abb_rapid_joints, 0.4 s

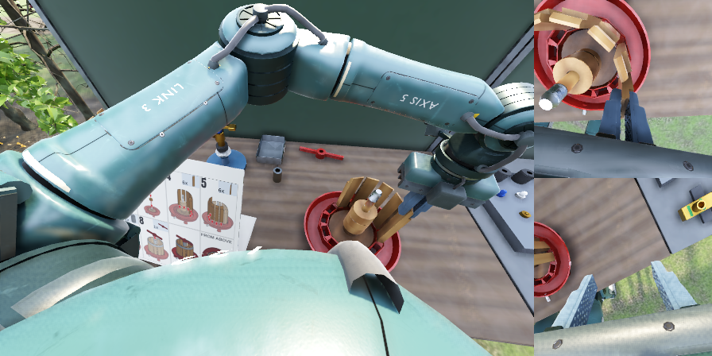R joints 136 93 -108 127 -83 102 34, 338 -391 312, 27 0 -96, 0 -100 0, 66. L joints 102 -14 -100 73 -75 81 -96, 389 -161 197, 1 -1 -100, -1 -100 1, 7. Torso joints 393. Base. Head 22 50. Camera 100 28 536, 59 24 -77, 37 -93 0
T_ROB_R: MoveAbsJ [136.4,93.4,-107.6,126.7,-83.5,101.6,34.3], vmax, fine, tool0;
T_ROB_R: g_MoveTo 66.4;
T_ROB_L: MoveAbsJ [102.0,-14.1,-100.1,72.6,-75.3,81.0,-96.1], vmax, fine, tool0;
T_ROB_L: g_MoveTo 6.9;
Set_torso [392.7];
Set_base [0.0,0.0,0.0];
Set_head [21.7,50.4];

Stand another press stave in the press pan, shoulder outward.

T_ROB_L: MoveAbsJ [101.3,-14.3,-101.4,72.7,-75.5,79.7,-96.1], vmax, fine, tool0;
T_ROB_L: g_MoveTo 0.2;
Set_base [-0.2,-0.1,0.0];
Set_head [21.7,50.3];
